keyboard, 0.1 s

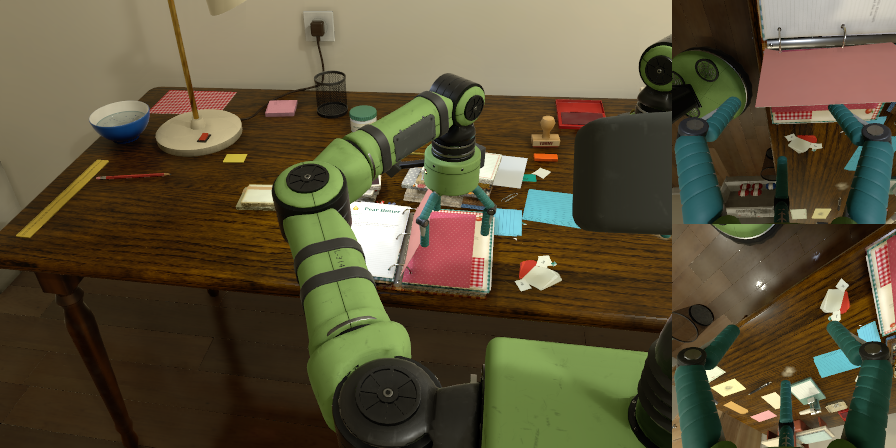R 395 555 753, 0 100 0, -98 0 21, 102. L 140 625 834, -1 100 1, -21 -1 98, 102. Camera 1490, -4 58 81, 100 7 0

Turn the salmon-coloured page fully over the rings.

L> a6 r1 w1 e4
